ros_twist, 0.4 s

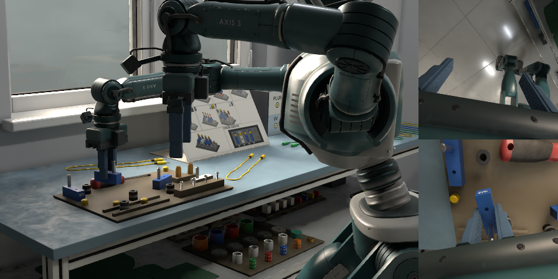R 590 -80 76, 1 0 -100, -41 -91 0, 21. L 348 370 259, 0 0 -100, 0 -100 0, 110. Base. Camera 223 1364 475, 7 -98 -21, -100 -8 1

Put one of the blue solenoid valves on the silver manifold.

right_twist: {linear: {x: -0.157, y: -0.182, z: 0.074}, angular: {x: 0.01, y: 0.02, z: -0.95}}
right_gripper: {position: 0.000}
left_twist: {linear: {x: 0.000, y: 0.000, z: 0.000}, angular: {x: 0.00, y: 0.00, z: 0.00}}
left_gripper: {position: 0.110}
cmd_vel: {linear: {x: 0.000, y: 0.000}, angular: {z: 0.000}}
